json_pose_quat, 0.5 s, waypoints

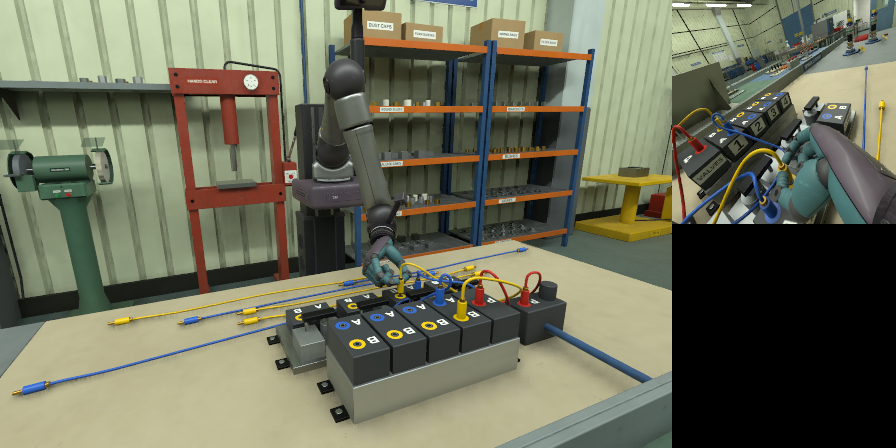R 601 -60 897, 80 20 -57, 28 -96 5, 2, tips 17 33 107, 19 57 109, 7 45 63, -10 43 56, -22 42 51. Base. Camera 1193 -436 1212, -90 35 -25, 37 93 -3
{"arm": {"position": [0.601, -0.060, 0.897], "rotation": [0.045, -0.876, -0.136, -0.461], "gripper": 0.002, "thumb": [0.017, 0.033, 0.107], "index": [0.019, 0.057, 0.109], "middle": [0.007, 0.045, 0.063], "ring": [-0.010, 0.043, 0.056], "little": [-0.022, 0.042, 0.051]}, "base": [0.000, 0.000, 0.000]}

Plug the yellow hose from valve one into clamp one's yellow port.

{"arm": {"position": [0.600, -0.059, 0.887], "rotation": [0.046, -0.877, -0.136, -0.459], "gripper": 0.000, "thumb": [0.020, 0.063, 0.085], "index": [0.026, 0.027, 0.079], "middle": [0.007, 0.046, 0.062], "ring": [-0.010, 0.043, 0.055], "little": [-0.022, 0.042, 0.050]}}
